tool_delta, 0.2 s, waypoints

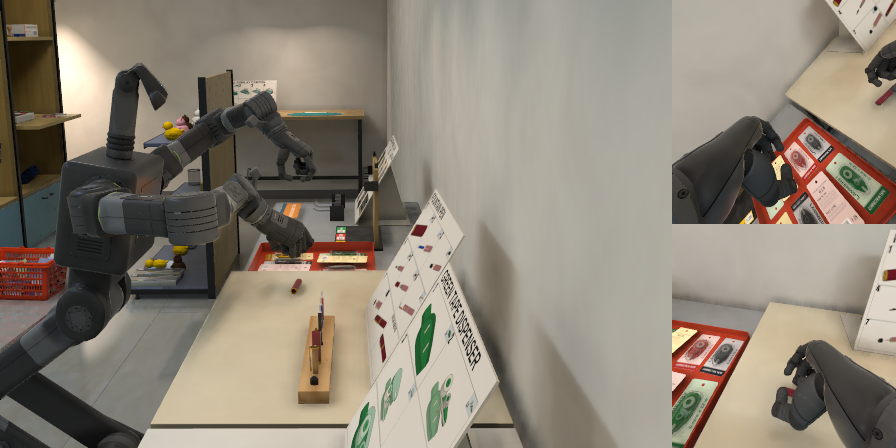R -112 502 1930, 5 85 52, 99 4 -16, 9, tips 17 30 106, 18 65 108, 6 43 73, -10 40 65, -21 39 59. L -108 378 2179, 0 100 0, -95 0 30, 10, tips 17 -29 106, 18 -65 108, 6 -43 74, -10 -40 66, -21 -39 60. Base. Camera 582, 0 22 98, 100 1 0

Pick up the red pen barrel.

R466509499497486512509t500494501i500505500m500500499r500500500l500500500 L500500500500500500499t500500500i500500500m500500500r500500500l500501500 B500500500
